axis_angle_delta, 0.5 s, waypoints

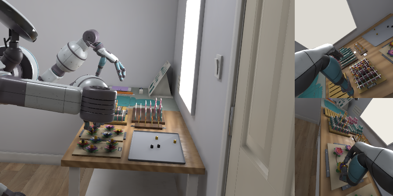R 479 232 34, -1 0 -100, 54 84 0, 6, tips 24 39 133, 26 77 136, 9 54 92. L 501 623 242, 0 0 -100, -100 0 0, 119, tips 21 14 152, 30 -130 154, 6 -130 154. Camera 742 -1548 538, -1 98 -18, 100 2 7

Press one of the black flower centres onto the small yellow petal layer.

right position: 18.4 -6.4 1.4; rotation: -0.03 -0.93 0.36 0.3; gripper: 0.6; thumb: 0.0 0.0 0.0; index: 0.0 0.0 0.0; middle: 0.0 0.0 0.0
left position: 0.0 0.0 0.0
